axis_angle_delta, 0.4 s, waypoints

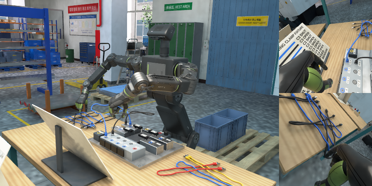R 302 -572 -3, 0 1 -100, 89 45 0, 51, tips 15 2 125, 15 91 125, 6 43 74, -10 41 66, -21 39 60. L 605 219 230, -23 -19 -95, -64 77 1, 15, tips 15 -26 124, 15 -68 126, 6 -43 74, -10 -40 66, -21 -39 60. Base. Camera 1358 1113 612, -69 -69 -23, -71 70 3

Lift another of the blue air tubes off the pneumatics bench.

right position: -0.1 0.0 -0.1; rotation: -0.40 0.90 0.17 0.3; gripper: 5.0; thumb: 0.0 0.0 0.0; index: 0.0 -0.2 0.1; middle: -0.1 0.0 0.0; little: 0.0 0.0 0.0
left position: 0.0 0.0 0.0; gripper: 1.5; thumb: 0.0 0.0 0.1; index: 0.0 0.0 0.0; middle: 0.0 -0.1 0.0; ring: 0.0 0.0 -0.1; little: 0.0 0.0 0.0
base: 0.0 0.0 0.0
